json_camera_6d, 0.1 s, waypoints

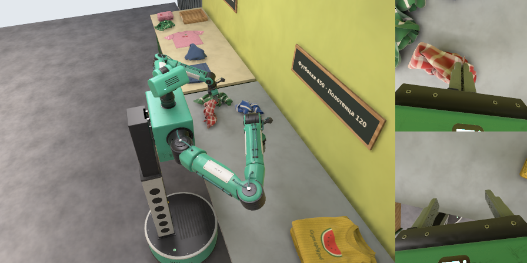R 308 72 1491, 24 59 77, 58 55 -60, 90. L 146 -241 2167, 28 66 69, 23 65 -72, 3. Base. Camera 2297, -6 -73 -68
{"right": {"position": [0.308, 0.072, 1.491], "rotation": [0.778, -0.593, 0.206, 0.579, 0.552, -0.599], "gripper": 0.090}, "left": {"position": [0.146, -0.241, 2.167], "rotation": [0.931, -0.363, -0.029, 0.233, 0.654, -0.720], "gripper": 0.003}, "base": [0.000, 0.000, 0.000]}

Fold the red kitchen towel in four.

{"right": {"position": [0.312, 0.078, 1.496], "rotation": [0.704, -0.672, 0.230, 0.663, 0.505, -0.552], "gripper": 0.087}, "left": {"position": [0.150, -0.265, 2.120], "rotation": [0.928, -0.370, -0.036, 0.232, 0.652, -0.722], "gripper": 0.001}, "base": [0.000, 0.001, 0.000]}
